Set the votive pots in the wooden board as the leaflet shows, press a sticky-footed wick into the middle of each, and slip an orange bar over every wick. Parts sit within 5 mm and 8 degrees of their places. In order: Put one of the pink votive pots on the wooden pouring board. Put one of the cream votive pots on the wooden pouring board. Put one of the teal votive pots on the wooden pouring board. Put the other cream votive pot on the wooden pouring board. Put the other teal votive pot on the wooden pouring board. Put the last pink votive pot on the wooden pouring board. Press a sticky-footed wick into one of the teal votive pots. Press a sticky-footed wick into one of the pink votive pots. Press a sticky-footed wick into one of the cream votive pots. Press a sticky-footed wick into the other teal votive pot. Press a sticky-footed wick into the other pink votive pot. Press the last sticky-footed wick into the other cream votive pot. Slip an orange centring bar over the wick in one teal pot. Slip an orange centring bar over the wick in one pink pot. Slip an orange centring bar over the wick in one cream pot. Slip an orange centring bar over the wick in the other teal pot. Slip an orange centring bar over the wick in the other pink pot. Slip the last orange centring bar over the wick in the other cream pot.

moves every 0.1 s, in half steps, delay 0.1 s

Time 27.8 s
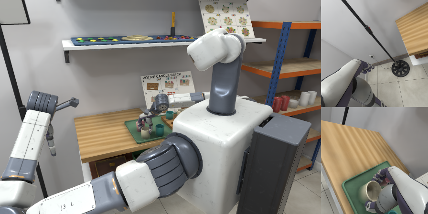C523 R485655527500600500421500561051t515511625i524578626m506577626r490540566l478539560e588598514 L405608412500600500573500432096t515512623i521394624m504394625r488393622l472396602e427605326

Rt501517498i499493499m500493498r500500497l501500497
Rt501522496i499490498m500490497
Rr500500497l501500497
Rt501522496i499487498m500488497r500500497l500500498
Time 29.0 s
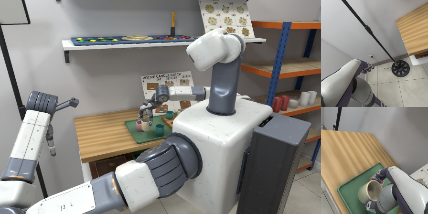C523 R487640528499600500426500568046t515514624i524576625m507575625r490541557l478541552e589594515 L404609412500600500573500432096t515512623i521394624m504394625r488393622l472396602e427605326

R595476561499516498500
R599490563500516500500r499501499l500501499
R602498563500516500500
R601500562500516500500
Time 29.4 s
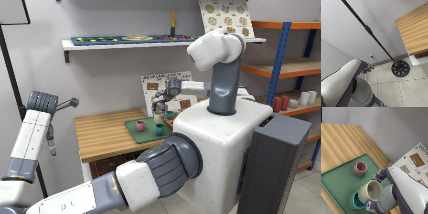C523 R509635542500600500436500576046t515514624i524576625m507575625r490542556l478542551e608589512 L405608412500600500573500432096t515512623i521394624m504394625r488393622l472396602e427605326

R599498563500516500500
R600498564500518500500
R602500563499518498500
R601504562501516497500
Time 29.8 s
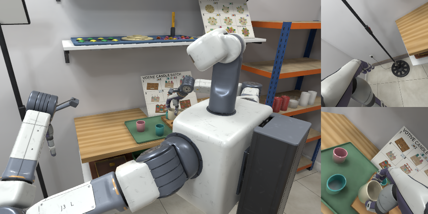C523 R530635554500600499445500584046t515514624i524576625m507575625r490542556l478542551e622587506 L405608412500600500573500432096t515512623i521394624m504394625r488393622l472396602e427605326

R599506563502516499500
R599510563500516500500
R599514563500516500500
R596520562500516500500
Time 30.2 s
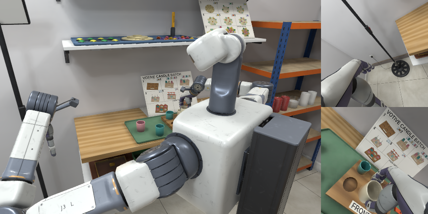C523 R551637567500600499455500589046t515514624i524576625m507575625r490542556l478542551e632584500 L405608412500600500573500432096t515512623i521394624m504394625r488393622l472396602e427605326

R590528557500518500500
R577532549500516500500
R562536537502512499500
R543536527502508499500
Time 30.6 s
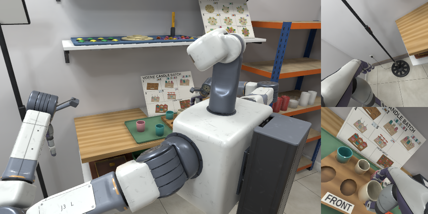C523 R567643577500600499465500594046t515514624i524576625m507575625r490542556l478542551e635584498 L405608412500600500573500432096t515512623i521394624m504394625r488393622l472396602e427605326

R525532515
R510520508
hold
R500502500
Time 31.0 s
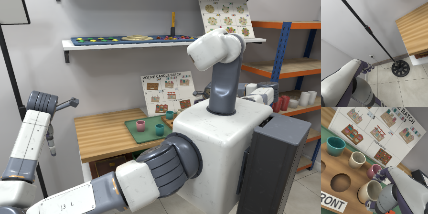C523 R570648579500600500466500594046t515514624i524576625m507575625r490542556l478542551e635584498 L405608412500600500573500432096t515512623i521394624m504394625r488393622l472396602e427605326

hold
hold
R500502500501500502500
R502504499
R502514499
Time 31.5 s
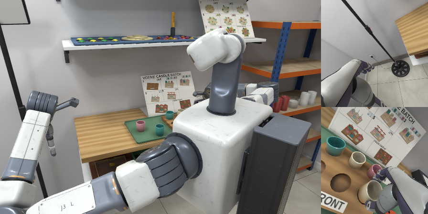C523 R570649579500600500466500594046t515514624i524576625m507575625r490542556l478542551e636584498 L405608412500600500573500432096t515512623i521394624m504394625r488393622l472396602e427605326

R502522499
R500522500
R500514500
hold
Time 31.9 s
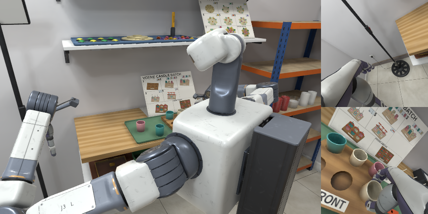C523 R571653579500600500466500594046t515514624i524576625m507575625r490542556l478542551e635584498 L405608412500600500573500432096t515512623i521394624m504394625r488393622l472396602e427605326

hold
R500500500
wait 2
Rt501511499i499494500m500494499
R500498500t499500500i500499500m500499500
R500496500t500498500i500502500m500502500
R500492500t500496500i500504500m500504500
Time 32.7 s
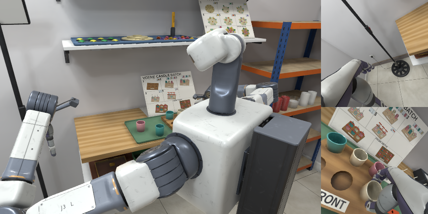C523 R571653579500600500466500594050t515512624i524577625m507576625r490542556l478542551e635584498 L405609412500600500573500432096t515512623i521394624m504394625r488393622l472396602e427605326

R499478498500498500500t500491500i500511500m500512500r500499502l500499501
R495464496t500490500i500511500m500513500r501497503l501497503
R480458485500496500500t500494500m500509500r500499506l501498506
R458460471500494500500t500499500m500503500r500500504l501499503
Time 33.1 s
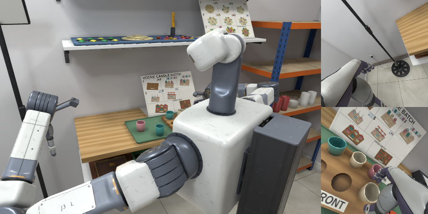C523 R570648578500600500465499594070t515503625i524588626m507588625r490540558l478540553e636584497 L405608412500600500573500432096t515512623i521394624m504394625r488393622l472396602e427605326

R435466455500492500500r500500503l500500502
R419474446500490500500t500501500r500500502l500500502
R413482441500490500500t500501500r500500502
R412488439499492498500r500500502
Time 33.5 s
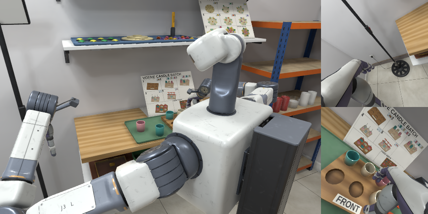C523 R554641568499600501459499591071t515504624i524589625m507590625r490540563l478540557e633584499 L405608412500600499573500432096t515512623i521394624m504394625r488393622l472396602e427605326

R412494439497492499500r500500502l500500502e465506524 Le500502500
R410498440498490501500r500500502
R411498442500490500500r500500502
R412502439500492500500l501500501
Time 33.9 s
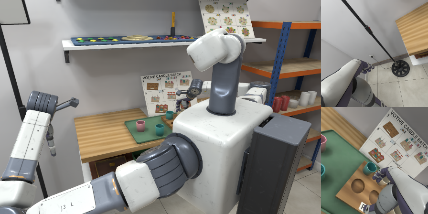C523 R536640556500600500453500588070t515504624i524589625m507590626r490540566l478540559e625586504 L405608412500600499573500432096t515512623i521394624m504394625r488393622l472396602e427606326

R412502439500492500500
R412506439500492500500
R417510443500490500500
R422514447498490501500
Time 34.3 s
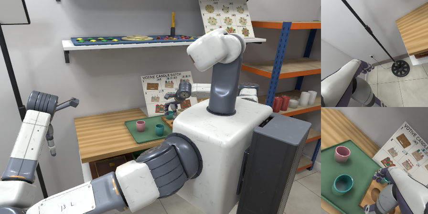C523 R518641544500600500448499586070t515504624i524589625m507590626r490540566l479540559e614590510 L405608412500600499573500432096t515512623i521394624m504394625r488393622l472396602e427606326

R435518455
R449522465499496498500
R467524477
R481522486500498500500
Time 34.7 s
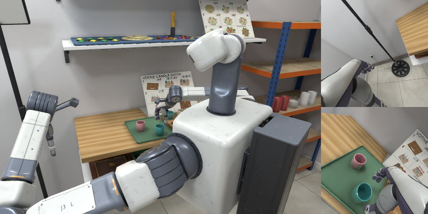C523 R507645536500600500445500584070t515504624i524589625m507590626r490540566l479540559e604593513 L404609412500600499573500432096t515512623i521394624m504394625r488393622l472396602e427606326

R494514495
hold
hold
R500500500
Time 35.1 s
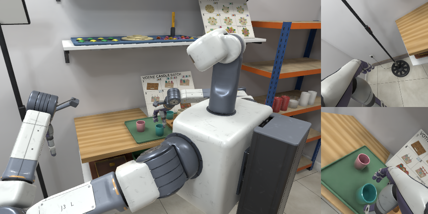C523 R506647535500600500445500583070t515504624i524589625m507590626r490540566l479540559e603594513 L405608412500600500573500432096t515512623i521394624m504394625r488393622l472396602e427606326

hold
R498512501t500511500i500488500m500488500e498496501
R498534501t500512500
R498544501t500511500i500489500m500488500
R500538500t500508500i500495500
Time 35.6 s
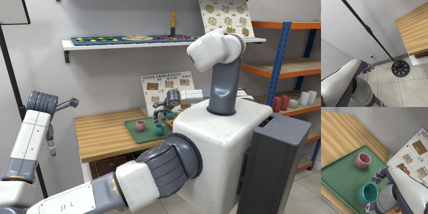C523 R506651535500600500445500583051t515513625i524579626m507579626r490540566l479540559e603595513 L405608412500600500573500432096t515512623i521394624m504394625r488393622l472396602e427606326

R501522502t500499500i500499500m500499500
Rt501508499i499496499m500496498r500500499l500500499
R500504500t501516498i499492499m499492498r500500497l500500497
Rt502522496i499490498m499490497
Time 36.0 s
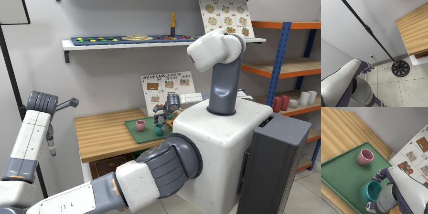C523 R506655536500600500445500583049t515513625i524577625m507577625r490540566l479540559e603596513 L405608412500600500573500432096t515512623i521394624m504394625r488393622l472396602e427606326

Rr500500497
Rt502523495i499488498m500488497r500500497l501501498
Rt502522496l501501498
R501498502r500500497l500501498
R506486505r500500497l500500498
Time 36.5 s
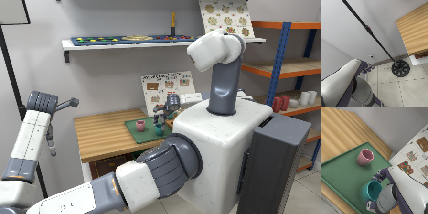C523 R506655536500600500445500583046t515515624i524576625m506576625r490540561l479541555e603596513 L405608412500600500573500432096t515512623i521394624m504394625r488393622l472396602e427606326

R515474511500502500500
R529466524t501523496m500489498r500501497l500501498
R547464536500504500500
R563468549500506500500
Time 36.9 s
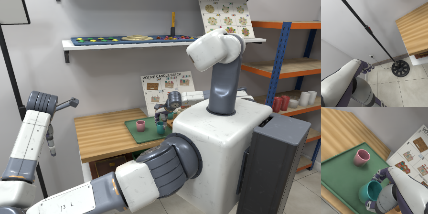C523 R510650539500600500446500584046t515515624i524576625m506576625r490541558l479541553e608593512 L404609412500600500573500432096t515512623i521394624m504394625r488393622l472396602e427606326

R573474557
R576480562500504500500m500489497r499501499l500500499
R579484562500504500500
R579492562500506500500
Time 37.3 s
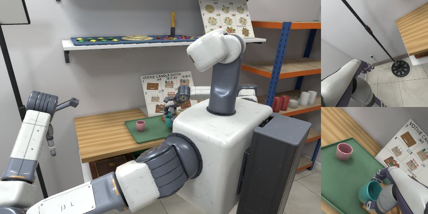C523 R525645550500600500449500586046t515515624i524576625m506576626r490541557l478542552e620589507 L405608412500600500573500432096t515512623i521394624m504394625r488393622l472396602e427606326

R579496562i498488498r500502499
R578502560500504500500
R573506557500506500500
R562510547
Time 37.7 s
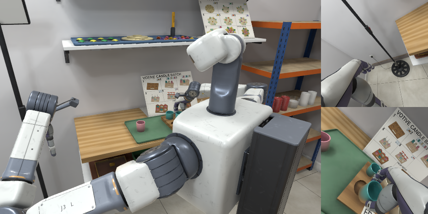C523 R539644561500600500451500587046t515515624i524576625m506576626r490543556l478542551e626587504 L405608412500600500573500432096t515512623i521394624m504394625r488393622l472396602e427606326

R548512538
R531514524502502499500
R519514516
R507510507
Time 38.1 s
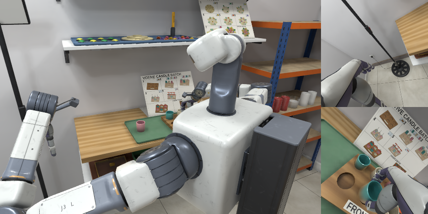C523 R550647570500600500453500588046t515515624i524576625m506576626r490543556l478542551e630586502 L405608412500600500573500432096t515512623i521394624m504394625r488393622l472396602e427606326

hold
hold
hold
R499512498502500499500
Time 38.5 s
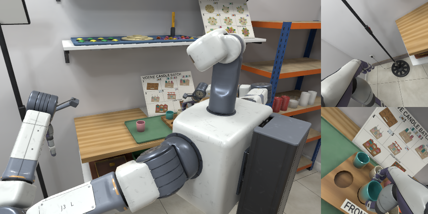C523 R551648570500600500453500588046t515515624i524576625m506576626r490543556l478542551e630586502 L405608412500600500573500432096t515512623i521394624m504394625r488393622l472396602e427606326

R499522498503500498500
R499524498
R499516498
R500508500
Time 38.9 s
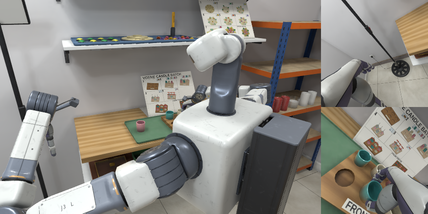C523 R550652570501600502453499588046t515515624i524576625m506576626r490543556l478542551e629587502 L405608412500600500573500432096t515512623i521394624m504394625r488393622l472396602e427606326

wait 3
Rt500512499i499494500m500494499
R500498500t500499500i500499500m500499500
R500496500t500498500i500502500m500502500
R499490498t500497500i500504500m500504500
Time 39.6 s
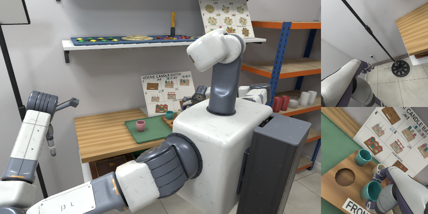C523 R550652570501600502453499588050t515512624i524577626m506577626r490543556l478542551e629587502 L405608412500600500573500432096t515512623i521394624m504394625r488393622l472396602e427606326

R498476497500498500500t500492500i500511500m500512500r500499502l500499501
R492464496t500490500i500512500m500512500r500496503l500500503
R466462489500496500500t500494500i500508500r500499505l500499503
R438468480500494500500m500503500r500499504l501498506
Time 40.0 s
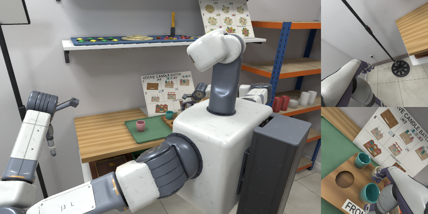C523 R548646569501600502452499588071t515503625i524589626m506589626r490540559l478541554e629587502 L405608412500600500573500432096t515512623i521394624m504394625r488393622l472396602e427606326

R409478470498492501500r500501505e453504527
R394484466498490501500r500499505
R386490465500490500500l500500502
R386498462500492500500r500500502
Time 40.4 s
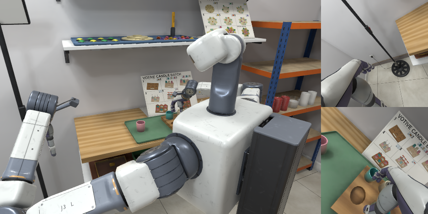C523 R527643563501600501446499584071t515504625i524589626m506590626r490540565l478539558e617588509 L405609412500600499573500432096t515512623i521394624m504394625r488393622l472396602e427606326

R386500462498492501500r500500501
R386500462498492501500
R387500463500492500500
R387500463500492500500
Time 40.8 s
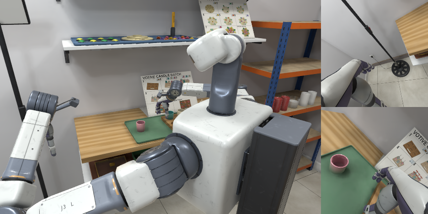C523 R504643555500600500442500581071t515504625i524589626m506590626r490540566l478539559e599592514 L405608412500600499573500432096t515512623i521394624m504394625r488393622l472396602e427606326

R391502466500490500500
R397506467498490501500
R414510470
R433512476501496502500
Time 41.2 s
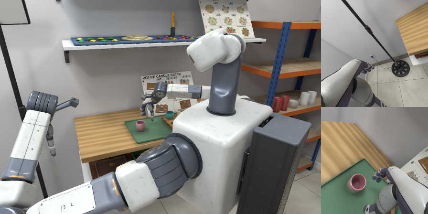C523 R483644549500600499437501578071t515504625i524589626m506590626r490540566l478539559e581594515 L404609412500600499573500432096t515512623i521394624m504394625r488393622l472396602e427606326

R455516485
R473518492
R488512496
hold
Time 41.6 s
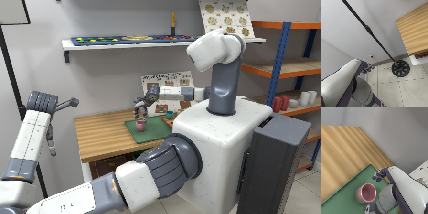C523 R476647546500600500436500577071t515504625i524589626m506590626r490540566l478539559e575596515 L405608412500600499573500432096t515512623i521394624m504394625r488393622l472396602e427606326

hold
R501522502t500505500i500495500m500494500
R499542503t500511500i500489500m500488500
R501546502t500511500i500489500m500488500
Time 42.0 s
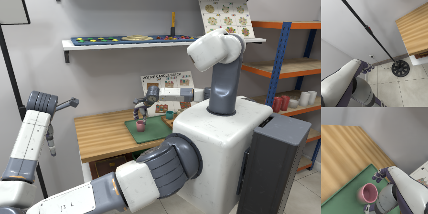C523 R476651546500600500436500577061t515508625i524584626m506584626r490540566l478539559e574598514 L405608412500600500573500432096t515512623i521394624m504394625r488393622l472396602e427606326

R500530500t500510500i500489500m500489500
R500514500t500498500i500494500m500494499
Rt501502500i499498500m500498499
R500504500499498498500t501512499i499496499m500495498r500500498l501500499
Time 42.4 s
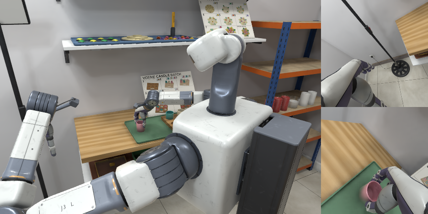C523 R476654547499600500436499577050t515511625i524576626m506576626r490540566l478539559e574599514 L405608412500600500573500432096t515512623i521394624m504394625r488393622l472396602e427606326

Rt502521497i499493499m500492498r500500497l501500497
Rt501523496i499491498m500491497
Rt501524495i499489498m500488497r500500497l501500497
Rt501523496i499488498r500500497
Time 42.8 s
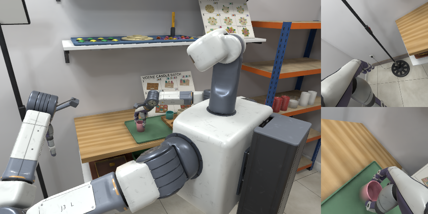C523 R476655547500600500436500577046t515514624i524576625m506576625r490540562l479539556e574599514 L405608412500600500573500432096t515512623i521394624m504394625r488393622l472396602e427606326

Rl501501498
R500498500r500500497l500500498
R508488502
R518474505500502500500r500501497l500500498
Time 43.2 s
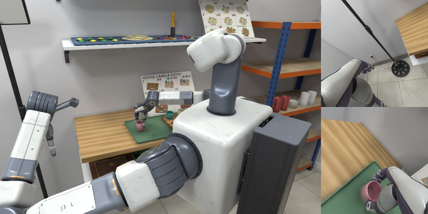C523 R477654547500600500436500577046t515514624i524575625m506576625r490540559l479539554e575599514 L404609412500600500573500432096t515512623i521394624m504394625r488393622l472396602e427606326

R537464511
R557464516500502500500
R576468523500502500500r499501499l500501499
R589472526500502500500
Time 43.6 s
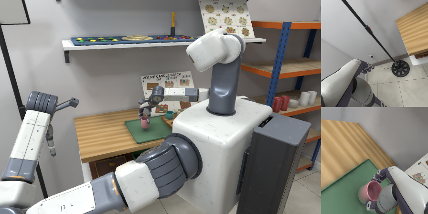C523 R487647550500600500437500578046t515514624i524575625m506576625r490541557l479540552e585595515 L404609412500600500573500432096t515512623i521394624m504394625r488393622l472396602e427606326

R596480526500504500500
R599486527r500501499l500501499
R596492526
R597496528498502501500
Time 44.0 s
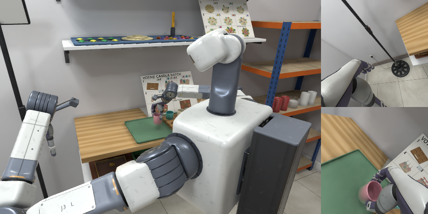C523 R505644554500600500438500579046t515514624i524575625m506576625r490542556l478541551e598593514 L405608412500600500573500432096t515512623i521394624m504394625r488393622l472396602e427606326

R594500527498504501500
R587504525
R575510521499502498500
R560514517
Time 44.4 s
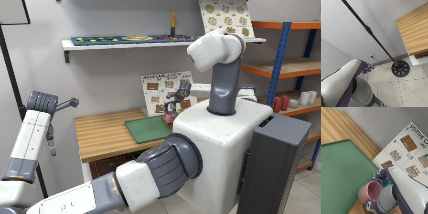C523 R525645560500600500440500580046t515514624i524575625m506576625r490542556l478542551e617590509 L405608412500600500573500432096t515512623i521394624m504394625r488393622l472396602e427606326

R538516510
R523514506
R511510502
hold
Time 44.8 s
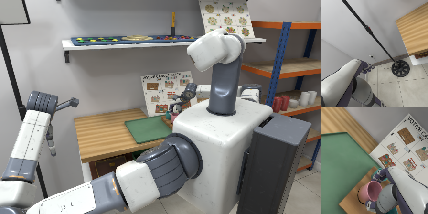C523 R531648561500600499440500580046t515514624i524575625m506576625r490542556l478542551e620589507 L405608412500600500573500432096t515512623i521394624m504394625r488393622l472396602e427606326

R500500500
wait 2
R498500501503500501500
R498504501
R498516501
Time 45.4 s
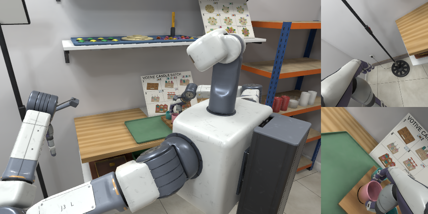C523 R531648562500600501440499580046t515514624i524575625m506576625r490542556l478542551e621590507 L405608412500600500573500432096t515512623i521394624m504394625r488393622l472396602e427606326

R500524500
R500522500
R500514500
hold
